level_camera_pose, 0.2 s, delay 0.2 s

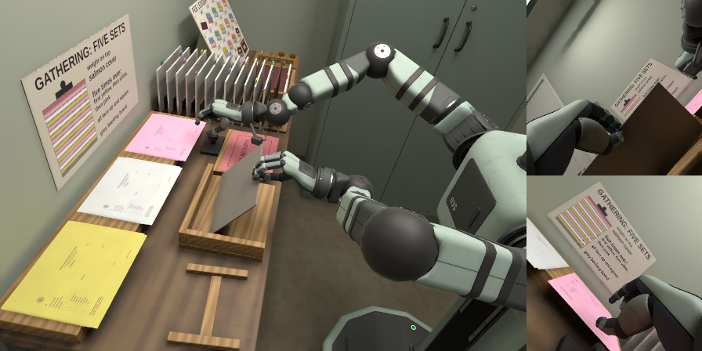R -100 526 834, -64 76 9, -76 -65 10, 16, tips 13 19 105, 13 59 105, 5 36 63, -8 34 56. L 46 475 593, -85 51 13, 50 86 -8, 0, tips 13 -36 102, 17 -47 105, 4 -47 104, -11 -46 102. Base. Camera 610, 7 63 78, 99 -11 0
R475632459436576509424435510016t500500500i500500500m500500500r500500500 L512619398415551513550586492000t500500500i500500500m500500500r500500500 B500500500

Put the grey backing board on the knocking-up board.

R475631459m500501500 L515634396419557512556582492000t500492497i499511495m499502499r500502499
